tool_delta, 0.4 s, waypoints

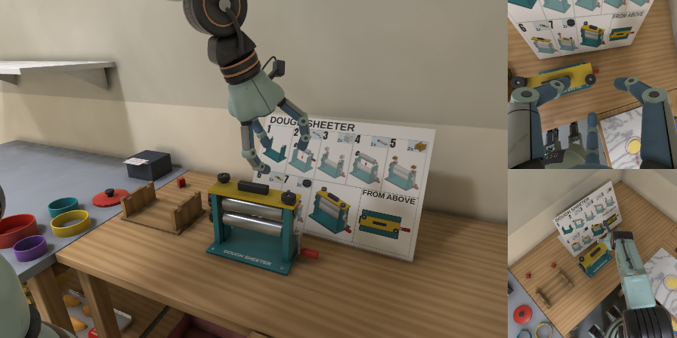R 39 177 507, 36 90 23, 41 6 -91, 74, tips 0 -45 146, 38 23 147, -39 22 147. Base. Camera 448, -1 39 92, 100 2 0

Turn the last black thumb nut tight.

done
